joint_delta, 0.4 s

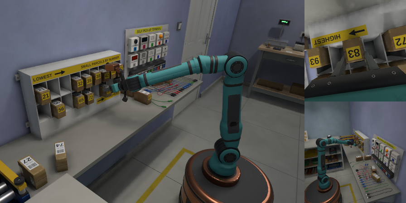R joints -12 6 106 -76 30 90, 872 56 168, 84 -32 -43, 36 93 0, 52. Base. Camera 386 1201 728, 15 -88 -46, -97 -21 9

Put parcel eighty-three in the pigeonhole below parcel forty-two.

R511520483487490508496 B500500500
